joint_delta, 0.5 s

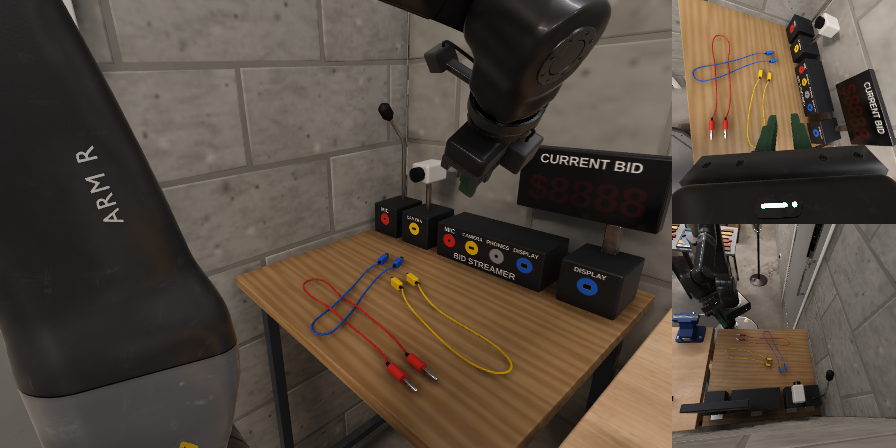R joints 38 3 96 39 52 73, 435 -217 295, 71 7 -70, 58 -63 52, 20. Torso joints 464. Base. Camera -74 -157 420, 91 23 -35, 23 -97 -5

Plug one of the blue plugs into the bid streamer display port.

R401620415420562016500 B500500500
